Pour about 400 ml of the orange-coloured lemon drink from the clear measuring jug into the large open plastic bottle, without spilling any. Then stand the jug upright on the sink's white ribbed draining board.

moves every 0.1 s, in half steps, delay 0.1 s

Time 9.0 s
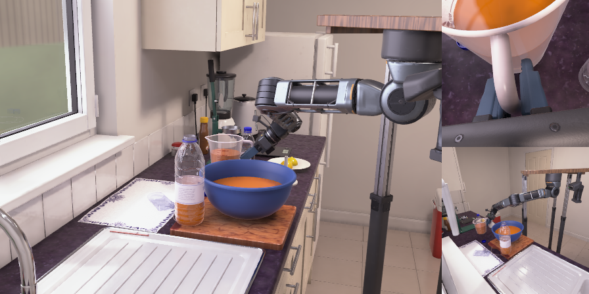C514 R522632719427567512516500599016e541557632

hold
hold
R501486499
R499480499502500507500
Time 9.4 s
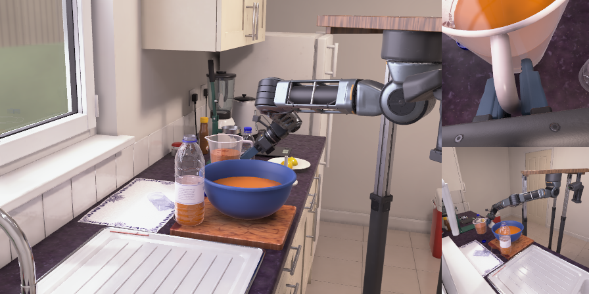C514 R522632719427567512516500599016e541557632

R493470496
R488462495
R483450495
R483442495
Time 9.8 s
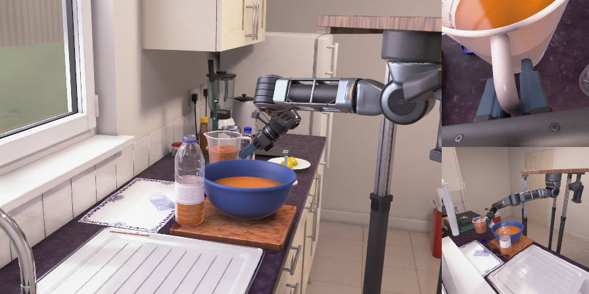C514 R519627718427567512516500599016e538553630

R480432490
R478426483
R482428473500500503500
R491436462499498501500
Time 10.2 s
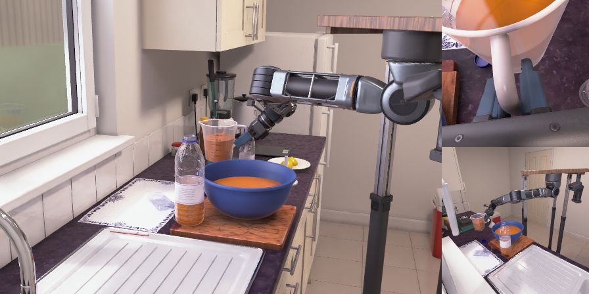C514 R515615716427567512516500599016e535547626

R499442450499498501500
R506446440500498500500e473458446
R512454427501498499500e473458440
R520462418500498497500e473466435
